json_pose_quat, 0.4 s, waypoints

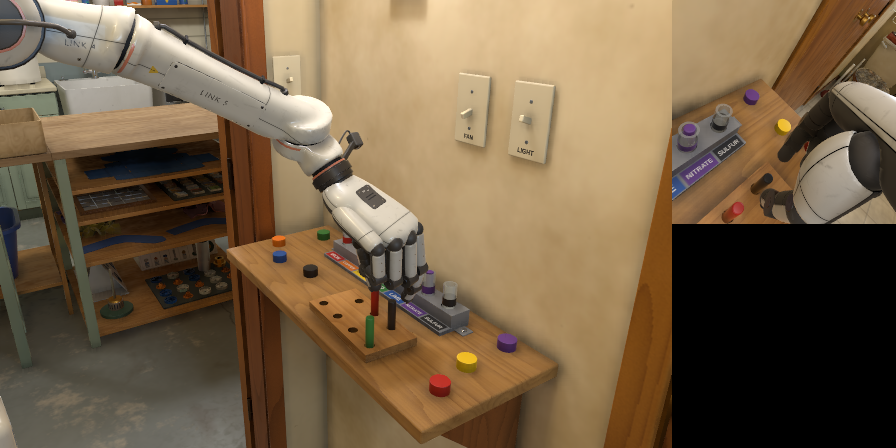R 731 -208 97, 12 3 -99, 24 -97 0, 22, tips 21 36 177, 21 97 179, 9 62 105, -14 57 94, -31 56 84. Camera 161 -786 528, 58 73 -37, 78 -62 -1
{"arm": {"position": [0.731, -0.208, 0.097], "rotation": [0.006, -0.991, -0.119, -0.062], "gripper": 0.022, "thumb": [0.021, 0.036, 0.177], "index": [0.021, 0.097, 0.179], "middle": [0.009, 0.062, 0.105], "ring": [-0.014, 0.057, 0.094], "little": [-0.031, 0.056, 0.084]}}

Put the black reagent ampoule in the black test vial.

{"arm": {"position": [0.734, -0.207, 0.071], "rotation": [0.008, -0.991, -0.119, -0.067], "index": [0.021, 0.096, 0.178], "middle": [0.009, 0.063, 0.105], "little": [-0.030, 0.056, 0.084]}}
